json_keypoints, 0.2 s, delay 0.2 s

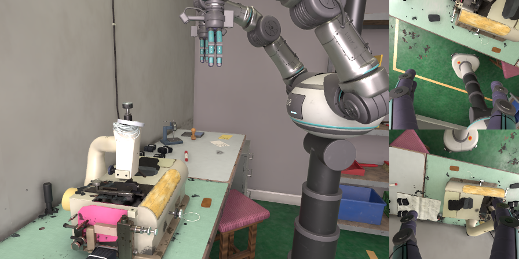R 377 -107 494, 0 0 -100, 0 100 0, 83, tips 0 -50 96, 8 49 97, -8 49 97. L 374 199 480, 0 0 -100, 0 -100 0, 83, tips 0 50 96, 8 -49 97, -8 -49 97. Camera 425 767 466, -3 -97 -22, -100 2 2
{"right": {"points": [376.7, -106.7, 614.0, 376.6, -158.3, 494.0, 376.7, -55.1, 494.0], "thumb": [0.0, -49.8, 96.1], "index": [7.6, 49.0, 96.9], "middle": [-7.6, 49.0, 96.9]}, "left": {"points": [374.4, 199.1, 599.9, 374.2, 147.5, 479.9, 374.2, 250.7, 479.8], "thumb": [0.0, 50.0, 96.0], "index": [7.6, -49.3, 96.7], "middle": [-7.6, -49.3, 96.7]}}

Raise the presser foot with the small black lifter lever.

{"right": {"points": [377.1, -106.7, 569.8, 377.1, -158.3, 449.8, 377.0, -55.1, 449.8]}, "left": {"points": [374.1, 198.9, 556.5, 374.0, 147.3, 436.5, 374.0, 250.5, 436.5]}}
